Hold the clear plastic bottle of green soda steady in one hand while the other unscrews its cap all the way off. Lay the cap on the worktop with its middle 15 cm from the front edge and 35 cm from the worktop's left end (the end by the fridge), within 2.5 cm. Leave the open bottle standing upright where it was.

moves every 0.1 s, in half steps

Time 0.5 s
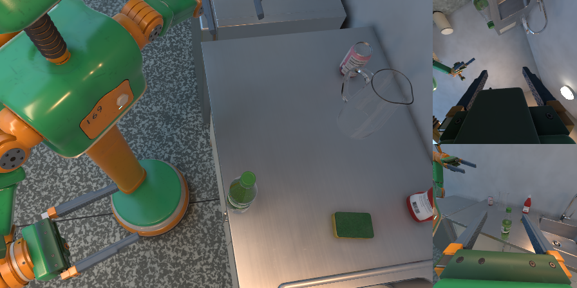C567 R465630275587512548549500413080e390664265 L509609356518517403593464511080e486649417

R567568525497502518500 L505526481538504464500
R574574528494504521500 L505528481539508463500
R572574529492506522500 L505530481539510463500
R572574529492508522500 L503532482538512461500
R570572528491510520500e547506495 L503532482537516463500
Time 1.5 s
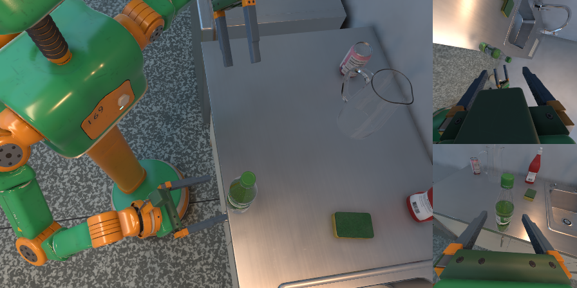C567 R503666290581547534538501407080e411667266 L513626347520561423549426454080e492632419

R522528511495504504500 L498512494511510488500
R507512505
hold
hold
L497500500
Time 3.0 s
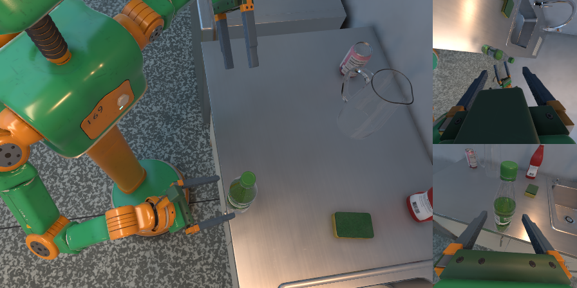C567 R508674292580550532537500407080e415669269 L513627346520563425545426450080e493631418

R537562517497500505500
R544566519497502505500
R545562517498502504500
R539550517498502504500
R531536513
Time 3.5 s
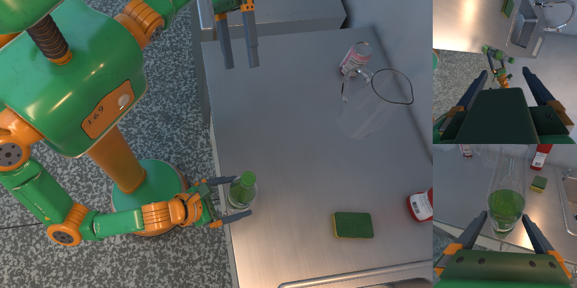C567 R519689297578554531536500407080e422671276 L513627346520563425545426450080e493631418

R524524511
R519516508
R511510504
hold
hold
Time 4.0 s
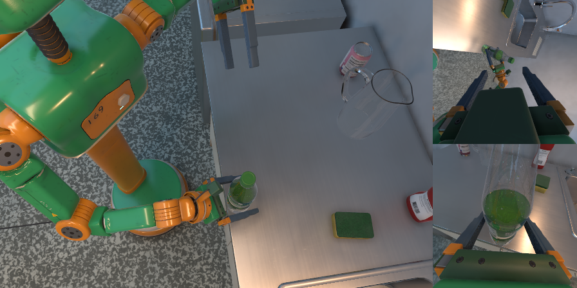C567 R523692298578554530536500407080e426671278 L513627346519563425545426450080e493631418

R496498498500500500460
R496500498500500500460
R497500500500500500460
R497500500500500500460
R497500500500500500490
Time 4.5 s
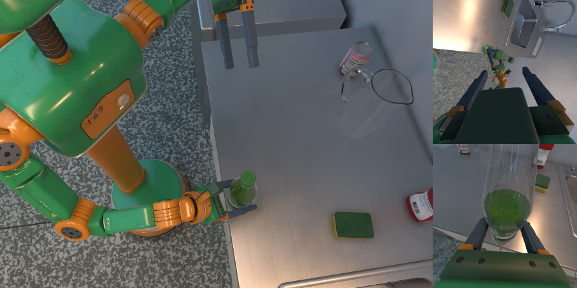C567 R523692298578555530536500407059e426671278 L513627346519563425545426450080e493631418

R497500500500500500490
R497500500499500498490
hold
hold
hold
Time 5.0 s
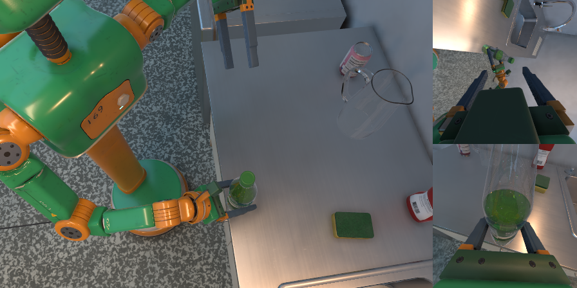C567 R523692298578554530536500407059e426671278 L513627346519563425545426450080e493631418

hold
R498492504 L497502497506508492500
R499484508497498500500 L497506497514514486495
R502478519495494497500 L497510497524522478500
R503478529493492495500 L497512497529528476492
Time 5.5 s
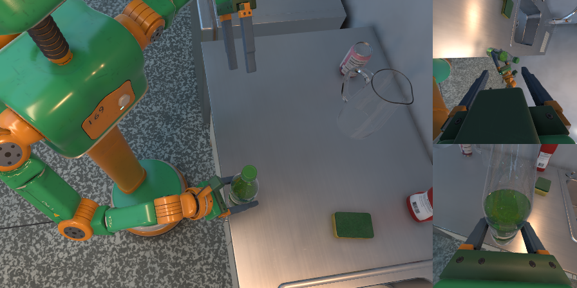C567 R524690300578555531539497408059e427671278 L513629345518570431530429436068e494627418

R502480540492490494500 L497514497533532473500
R504484546491488495500 L497516497531534472492
R505488550489486493500 L499516496531536472500
R505492550489486493500 L499516496530538473494
R505492550488486492500 L499514496531540475500
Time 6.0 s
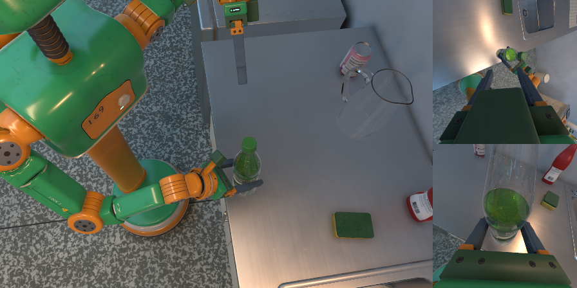C567 R526687313577554534548486413059e431670282 L514633344517583447489448415054e496616415

R504494553488486492500 L499514496529540476497
R503496552489486493500 L499516493528540477500
R503496552488486494500 L499516493528542477500
R504494549489488493500 L501516494528542477500e514476476
R501496546489488493500 L501516494526542481500
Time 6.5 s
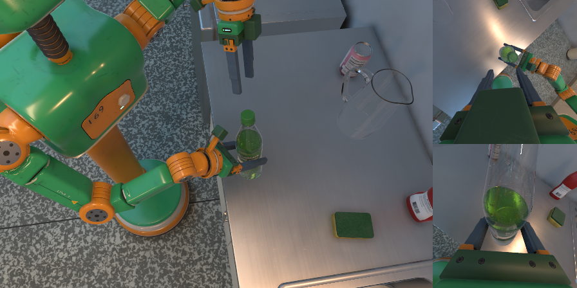C567 R529687326576553537556474421059e436669287 L515638343518592464449477417051e498607409

R499496540492490494500 L501516494525542483500
R500496531493492495500 L498514494523540484500
R499496524495492497500 L498510494517532486500
R498496517496494498500 L497506497512522490500
R496496511 L496504498506512495500
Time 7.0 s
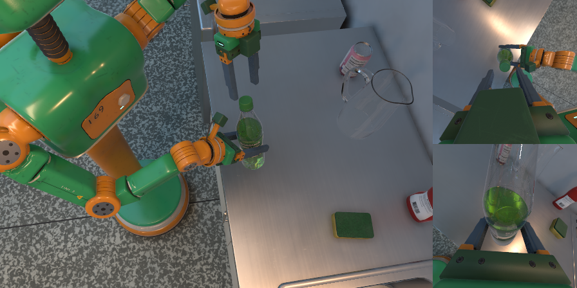C567 R530686333575553539561468427059e439668290 L516641342519595474426497433051e500603404

hold
hold
hold
hold
hold
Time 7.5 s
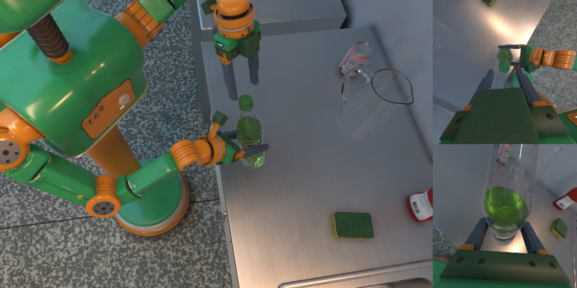C567 R530686333575553539561468427059e439668290 L515641342519595474425497434051e500603404

hold
R494496499 L494498499
hold
hold
hold
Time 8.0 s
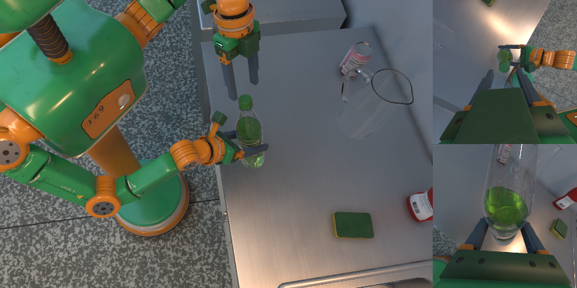C567 R529686333575553539561468427059e439668290 L515641342519595474425497434051e500603404

L497510500
L497520500
L499530498
L502536496
L502532493
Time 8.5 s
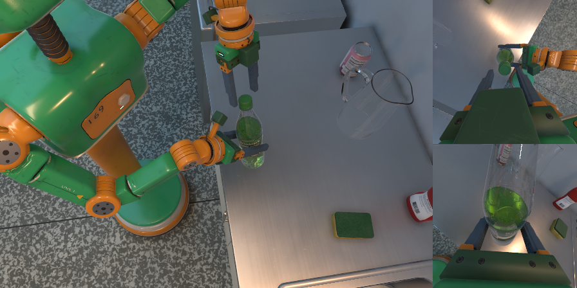C567 R529686333575553539561468427059e439668290 L516648341519595474425497434051e501605405

L501522494
R496498498 L497512497
hold
hold
L496498498500500500460
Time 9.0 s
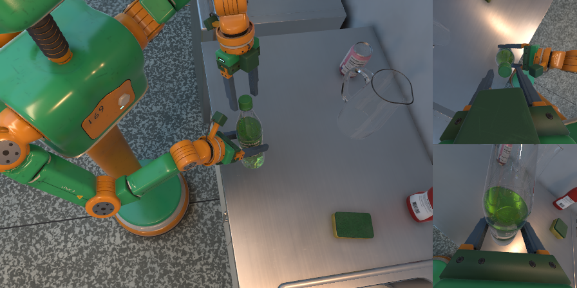C567 R529686333575553539561468427059e439668290 L516650341519595474425497434050e501606405

L496498498500500500460
L497498500502500499460
hold
hold
R494498499499500498500
